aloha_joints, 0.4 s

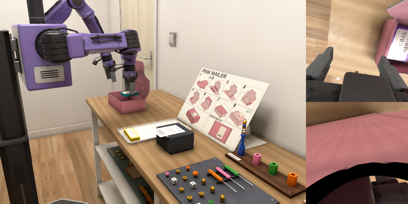R joints 93 0 71 70 -55 -87 98, 507 68 113, 0 0 -100, -8 -100 0, 58. L joints 141 -4 -15 110 42 -30 -35, 501 320 143, 17 -1 -99, -8 -100 0, 94. Torso joints 789. Base. Camera -115 -1160 474, 51 80 -30, 84 -54 0
[2.457, -0.062, -0.256, 1.925, 0.725, -0.524, -0.611, 1.00, 1.628, 0.008, 1.242, 1.230, -0.952, -1.523, 1.709, 0.61, 0.789, 0.000, 0.000, 0.000]

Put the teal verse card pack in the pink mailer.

[2.460, -0.064, -0.257, 1.925, 0.725, -0.530, -0.608, 1.00, 1.540, -0.025, 1.192, 1.160, -1.028, -1.433, 1.656, 0.58, 0.787, 0.000, 0.000, -0.001]
